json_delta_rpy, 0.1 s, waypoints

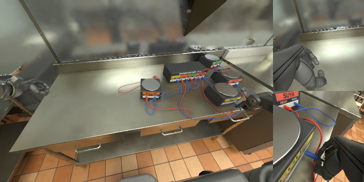R 397 -747 21, 34 13 -93, -1 -99 -14, 0, tips 12 32 89, 16 46 92, 6 38 53, -9 36 47, -18 35 43. L 559 360 211, 20 -51 -84, -94 -34 -2, 8, tips 15 -25 90, 15 -54 91, 6 -36 62, -8 -34 55, -18 -33 50. Base. Head -10 45. Camera 128 -15 563, 70 -12 -71, -17 -98 0

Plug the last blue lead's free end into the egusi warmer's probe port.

{"right": {"position": {"x": 7.9, "y": 4.1, "z": 0.3}, "rotation": {"roll": 0.1, "pitch": 0.1, "yaw": 0.6}, "thumb": {"thumb_x": 3.9, "thumb_y": 8.5, "thumb_z": -3.6}, "index": {"index_x": 1.2, "index_y": -10.1, "index_z": -6.4}, "middle": {"middle_x": 0.0, "middle_y": 0.0, "middle_z": -0.1}, "ring": {"ring_x": 0.7, "ring_y": -0.6, "ring_z": 0.6}, "little": {"little_x": 0.4, "little_y": 0.0, "little_z": 0.0}}, "left": {"position": {"x": 2.5, "y": 0.1, "z": -1.4}, "rotation": {"roll": 0.0, "pitch": 0.0, "yaw": 0.3}, "thumb": {"thumb_x": 0.1, "thumb_y": 0.6, "thumb_z": 0.4}, "index": {"index_x": -0.1, "index_y": -0.4, "index_z": 0.0}, "middle": {"middle_x": 0.0, "middle_y": -0.1, "middle_z": -0.5}, "ring": {"ring_x": 0.0, "ring_y": 0.0, "ring_z": -1.4}, "little": {"little_x": 0.5, "little_y": 0.1, "little_z": -0.2}}, "head": {"pan": 0.3, "tilt": 0.0}}
